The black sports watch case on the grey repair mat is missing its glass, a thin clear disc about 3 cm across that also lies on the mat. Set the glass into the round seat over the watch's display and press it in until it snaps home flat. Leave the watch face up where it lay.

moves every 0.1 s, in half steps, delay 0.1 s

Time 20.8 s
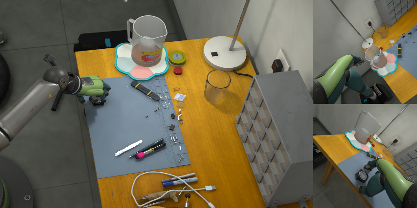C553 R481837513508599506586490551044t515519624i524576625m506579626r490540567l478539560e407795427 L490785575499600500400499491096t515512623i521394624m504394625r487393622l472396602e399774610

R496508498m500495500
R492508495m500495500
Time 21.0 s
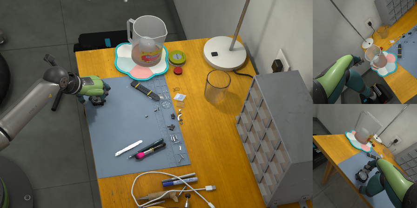C553 R481837513508600506586490551044t515519624i524576625m506578625r490540567l478539560e408795427 L490785575499600500400499491096t515512623i521394624m504394625r487393622l472396602e399774610

R490508493m500495500
R489508491m500495500
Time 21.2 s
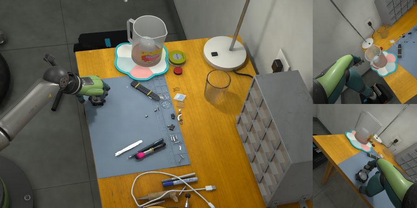C553 R481837513508600506586490551043t515519624i524575625m506577625r490540567l478539560e407795427 L490785575499600500400499491096t515512623i521394624m504394625r487393622l472396602e399774610

R490506493
Ri500499500m500497500
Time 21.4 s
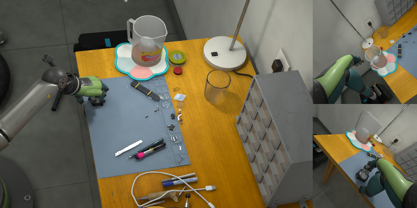C553 R480837512507600506586491551042t515519624i524576625m506575625r490540567l478539560e407795426 L490785575499600500400499491096t515512623i521394624m504394625r487393622l472396602e399774610

R498500498498500504500
R500488500496500506500
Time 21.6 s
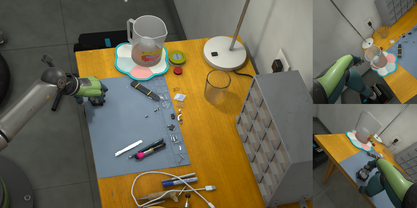C553 R479837512507600506586491551042t515519624i524575625m507575625r490540567l478539560e406795426 L490785575499600500400499491096t515512623i521394624m504394625r487393622l472396602e399774610

R504474504493500510500
R512462507491500511500m500502500
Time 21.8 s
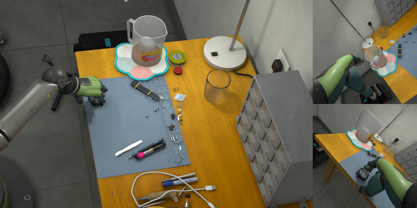C553 R479837512505600504586493551040t515519624i524575625m506572625r490540567l478539560e407795426 L490785575499600500400499491096t515512623i521394624m504394625r487393622l472396602e399774610

R515466509493500510500m500503500
R517476511496500506500
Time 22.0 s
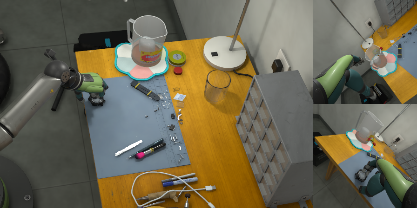C553 R480833512501600501586498551040t515519624i524575625m506572625r490540567l478539560e411793428 L490785575499600500400499491096t515512623i521394624m504394625r487393622l472396602e399774610

R513486509496500504500
hold
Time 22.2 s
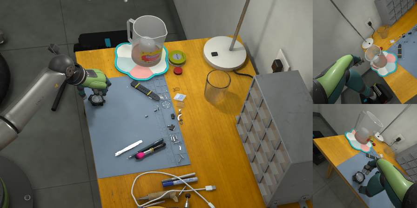C553 R482830513499600500586501551041t515519624i524575625m507575625r490540567l478539560e414791430 L490785575499600500400499491096t515512623i521394624m504394625r487393622l472396602e399774610

hold
R500496500t500499500m500501500
